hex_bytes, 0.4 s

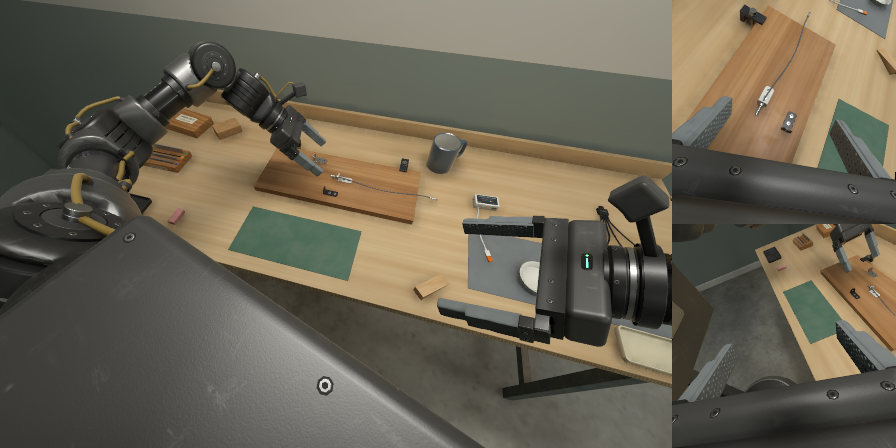R 149 295 153, -78 49 39, 46 2 89, 110. L -43 471 542, 70 71 -8, -3 -9 -100, 110. Camera 595, 0 82 58, 100 0 0

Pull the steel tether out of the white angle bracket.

8008008008008008000007A173E89776665696C000
